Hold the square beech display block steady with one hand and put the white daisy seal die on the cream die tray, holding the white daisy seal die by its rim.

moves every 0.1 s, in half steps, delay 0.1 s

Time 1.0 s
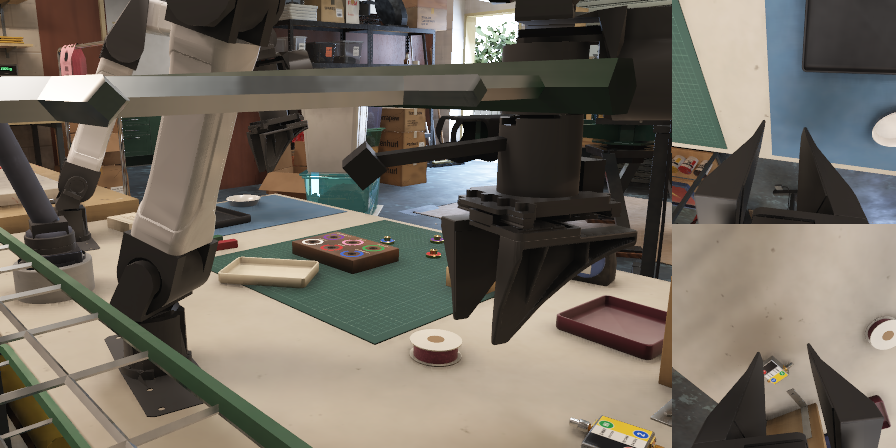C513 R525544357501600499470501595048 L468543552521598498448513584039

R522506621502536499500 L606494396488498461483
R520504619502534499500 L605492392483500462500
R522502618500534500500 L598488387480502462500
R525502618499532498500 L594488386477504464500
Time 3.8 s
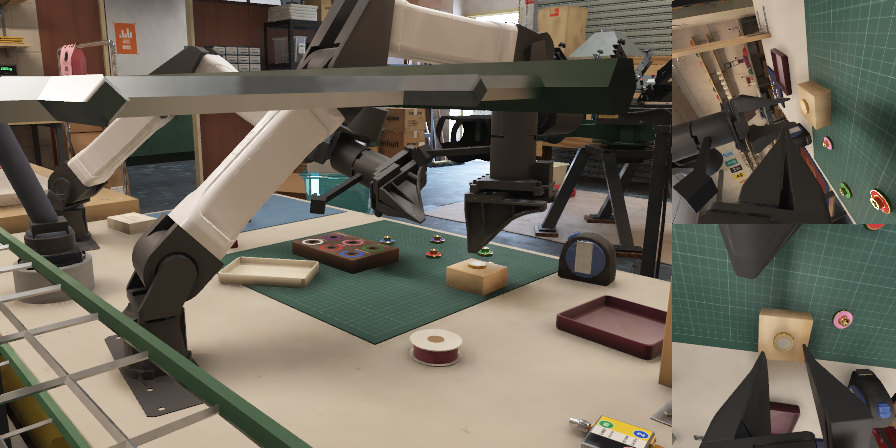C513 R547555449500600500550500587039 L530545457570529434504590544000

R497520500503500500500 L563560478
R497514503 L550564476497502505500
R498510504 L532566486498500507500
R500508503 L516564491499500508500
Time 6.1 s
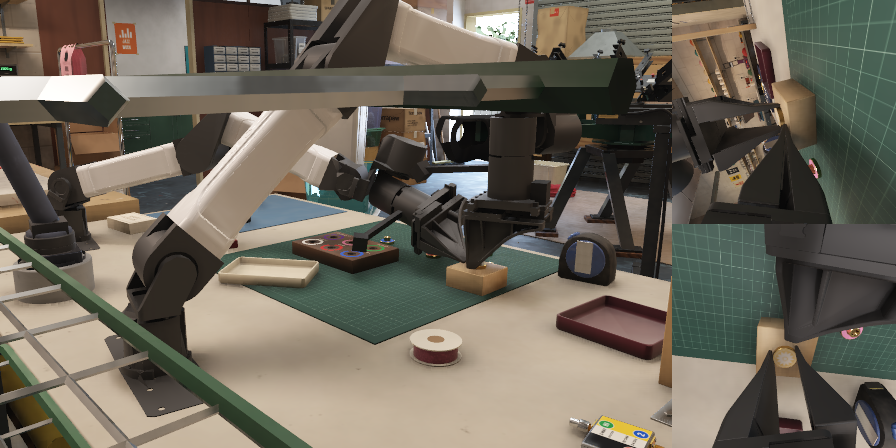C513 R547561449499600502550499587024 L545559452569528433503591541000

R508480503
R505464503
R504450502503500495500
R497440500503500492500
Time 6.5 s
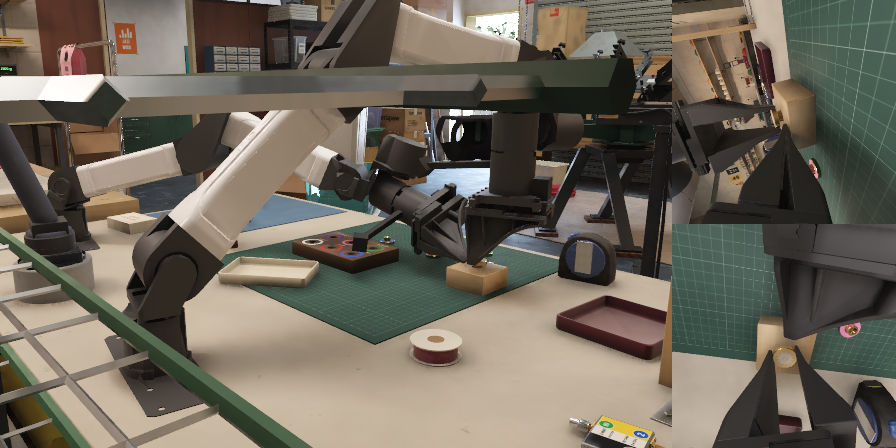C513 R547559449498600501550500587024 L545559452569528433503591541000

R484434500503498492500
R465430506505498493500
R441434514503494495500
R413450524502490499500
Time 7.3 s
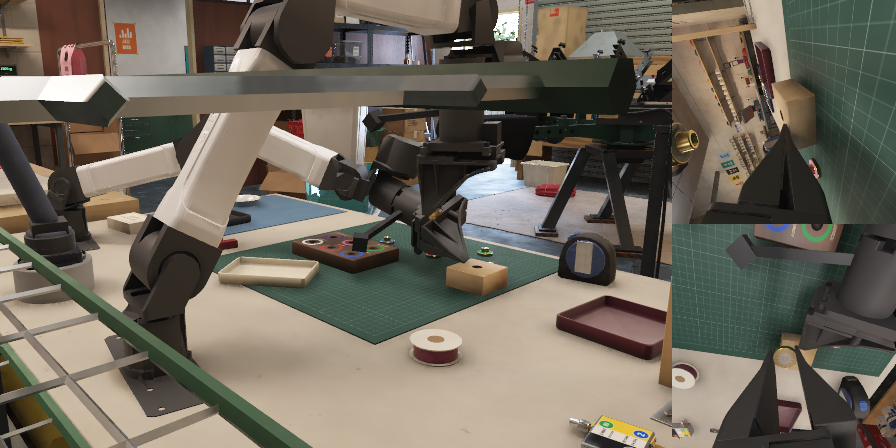C513 R529543454502600503543496590024 L545559452569528433503591541000

R367484516498486501500
R369490512498486501500
R376500509496488501500
R390514507496490501500
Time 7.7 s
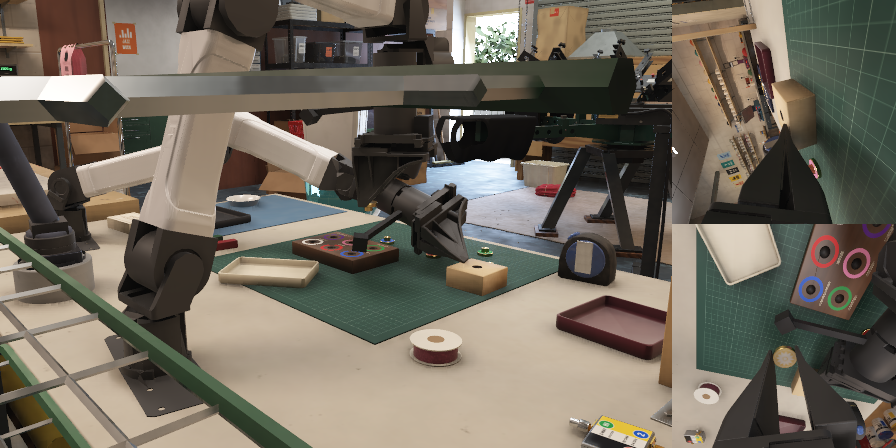C513 R506540458500600502536498593024 L545559452569528433503591541000

R407526505
R424538507
R438544508
R447548509
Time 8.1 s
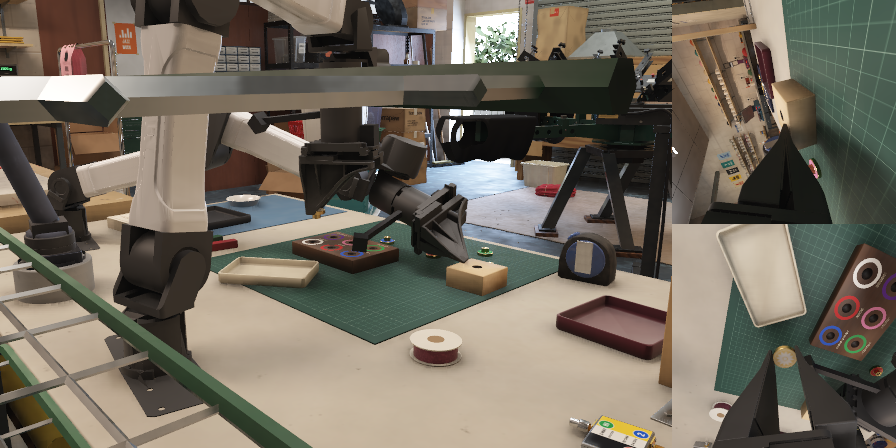C513 R491543459498600501532500595024 L545559452569528433503591541000

R448550507
R448548507
R451544507
R461536507
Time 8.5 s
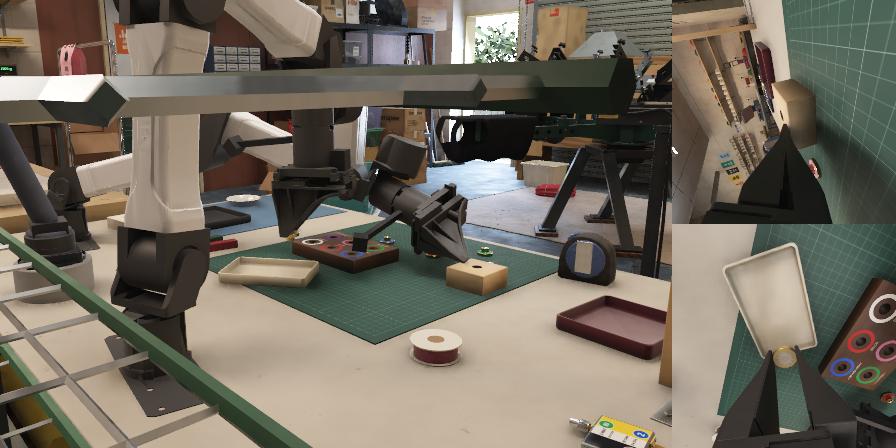C513 R480553461498600500532500595024 L545559452569528433503591541000

R473526505
R484514503
hold
hold
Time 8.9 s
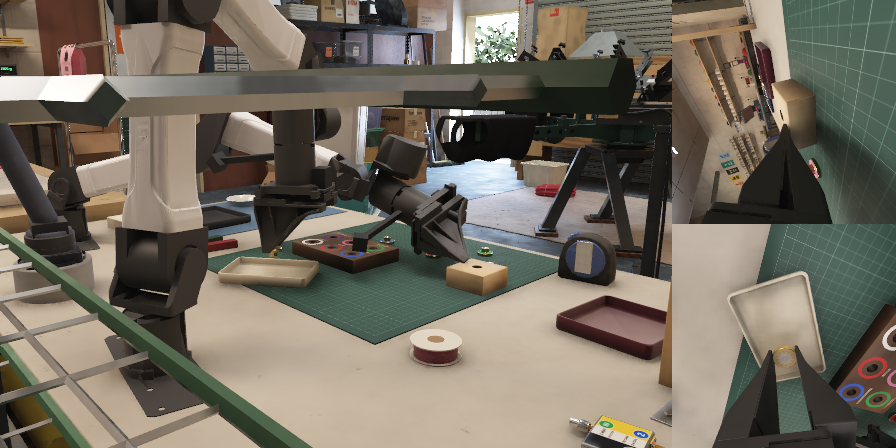C513 R474558462498600500532500595024 L545559452569528433503591541000

hold
R500506500
R499514498
R500524500
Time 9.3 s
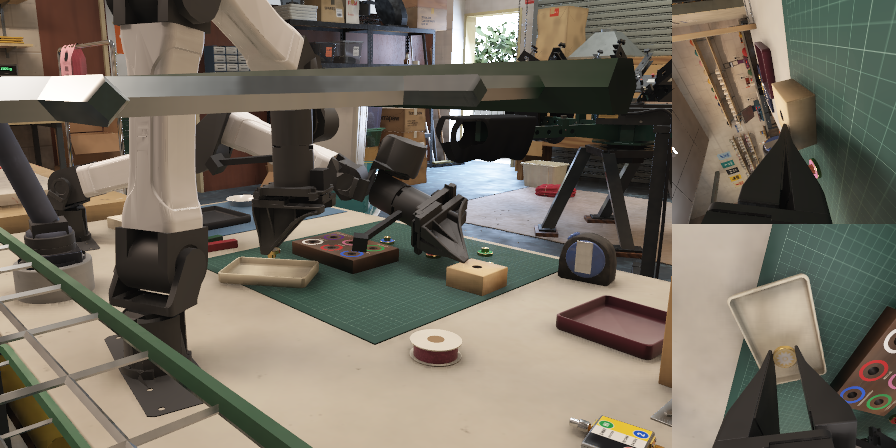C513 R474559462498600500532500595024 L545559452569528433503591541000

R503532500
R503534500
R499532498
R499524498
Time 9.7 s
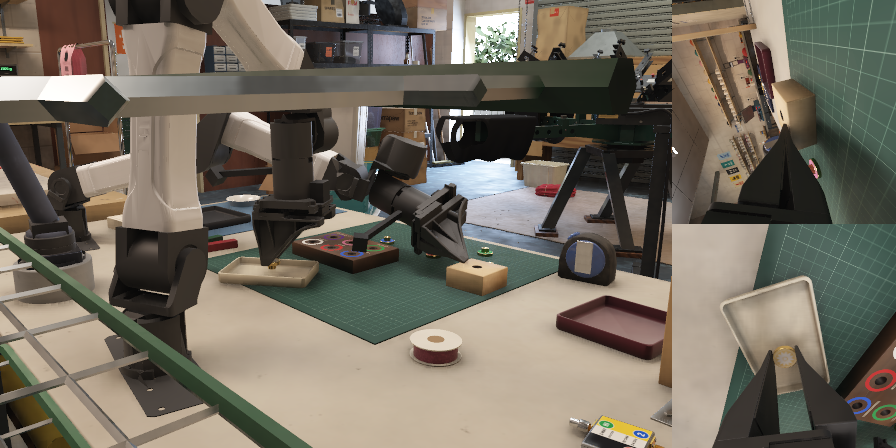C513 R474563462498600501532500595024 L545559452569528433503591541000

R500516500
hold
hold
R500500500500500500500
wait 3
R500502500500500500517
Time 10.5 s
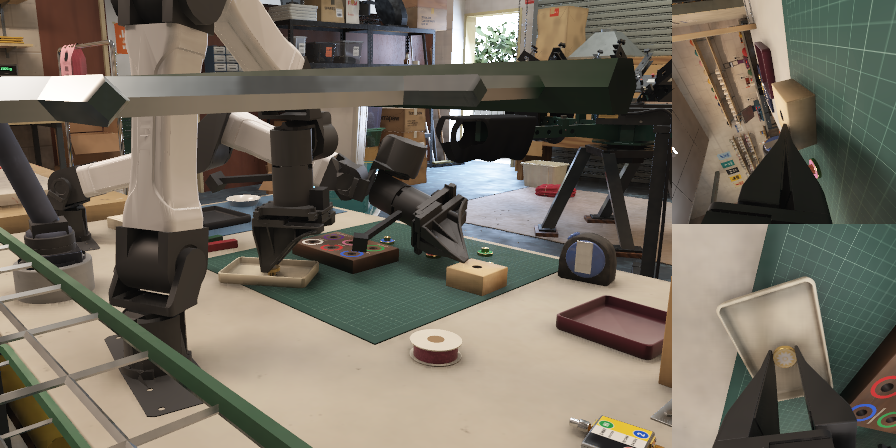C513 R474565462498600501532500595024 L545559452569528433503591541000

hold
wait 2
R500500500
R499496498499500498500
R496488498499498498500
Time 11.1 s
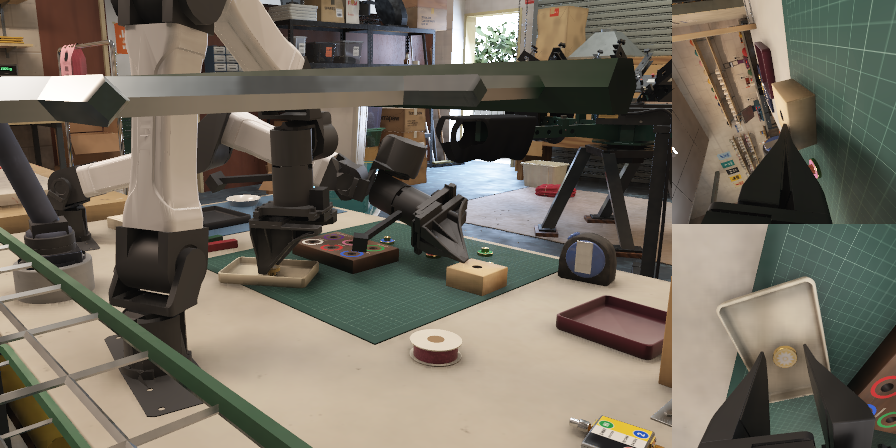C513 R474565462498600501532500595041 L545559452569528433503591541000

R494472500
R489454499 L486572502
R482438494 L484566503
R477432485 L485554505
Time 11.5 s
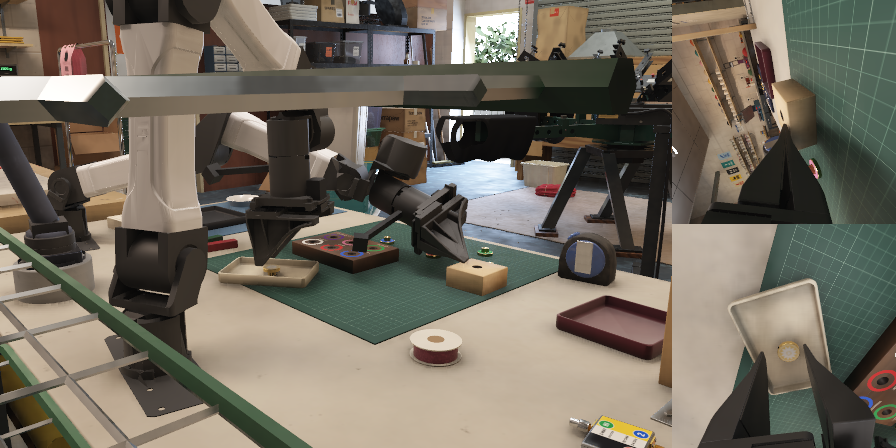C513 R472560461498600500531500595041 L545559452569528433503591541000

R474436482 L486538502
R476448484 L486522499
R482466489 L488504505
R492480494 L485486513
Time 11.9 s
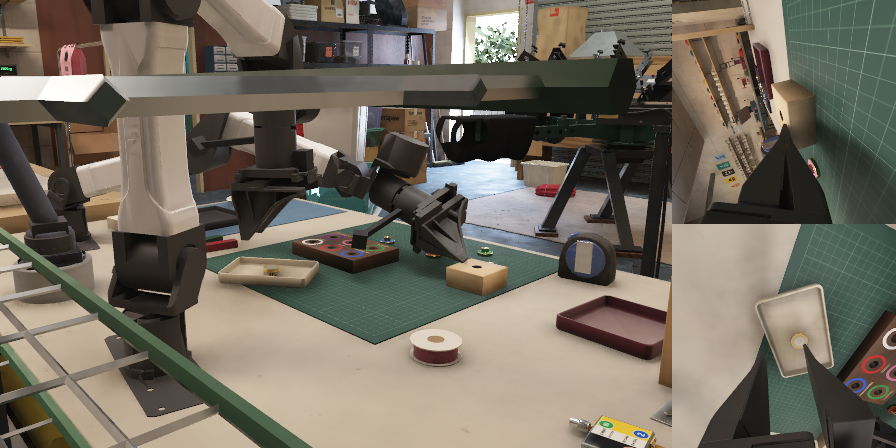C513 R468551459498600500531500595041 L545558453568530433500591542000

L474464522
L465446535
L456432548
L459432548
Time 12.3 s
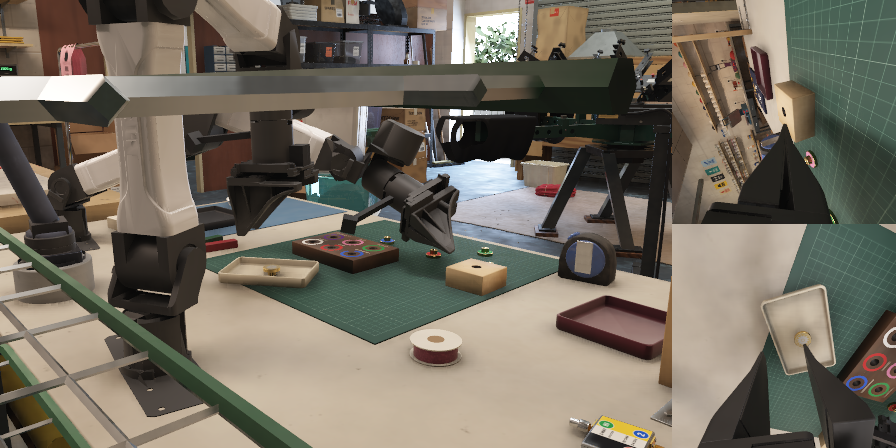C513 R467550458498600500531501595041 L541555455566535434496590543000

L466444540
L475464526
hold
hold
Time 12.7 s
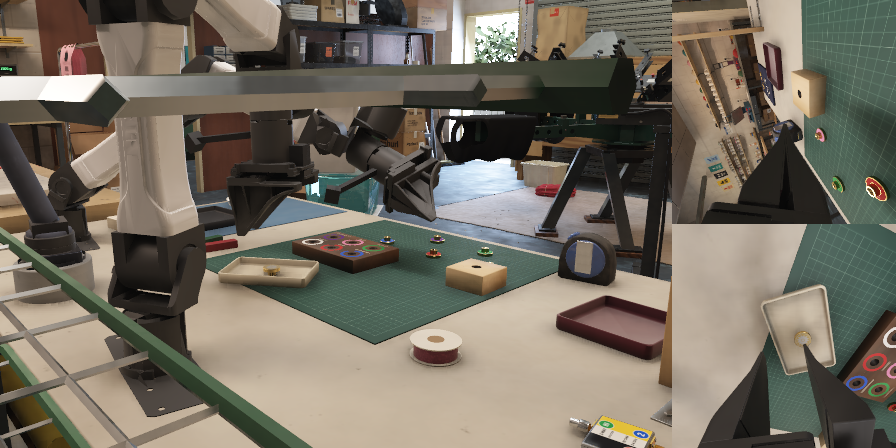C513 R467550458498600500531501595041 L535545463567535434496590543000

hold
hold
hold
hold
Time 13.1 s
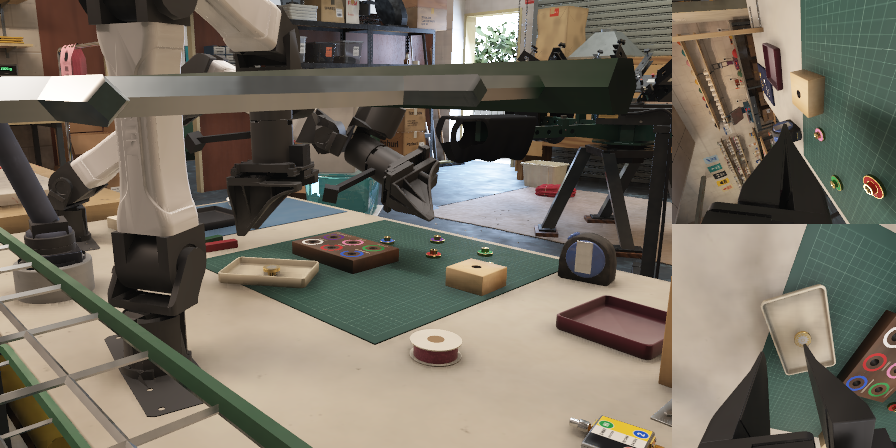C513 R467550458498600500531501595041 L534546463566535434496590544000

hold
hold
hold
hold
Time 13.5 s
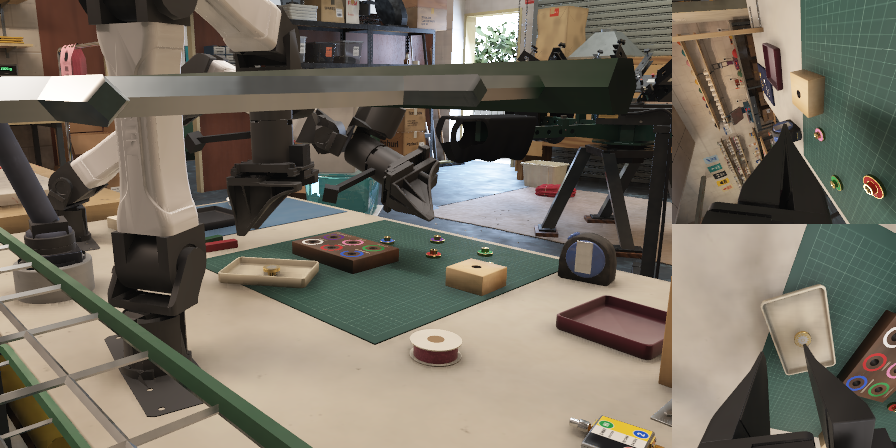C513 R467550458498600500531501595041 L534546463566535434496590544000

hold
hold
hold
hold
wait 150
done
